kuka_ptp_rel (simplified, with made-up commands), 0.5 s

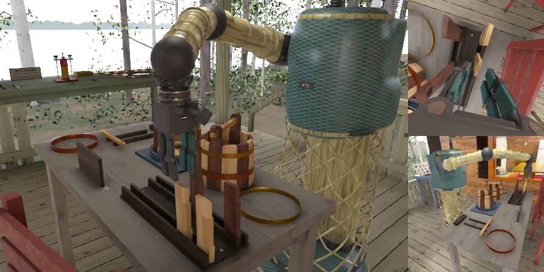R joints 105 -5 59 46 -55 -80 -44, 933 157 978, -4 0 -100, 100 -5 -4, 34. Torso joints 623. Base. Camera 1326 687 1271, -63 -71 -32, -75 66 1

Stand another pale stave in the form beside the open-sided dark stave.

PTP_REL {A1 -1.67, A2 -0.25, A3 -1.31, A4 0.23, A5 -0.12, A6 2.20, A7 0.10}
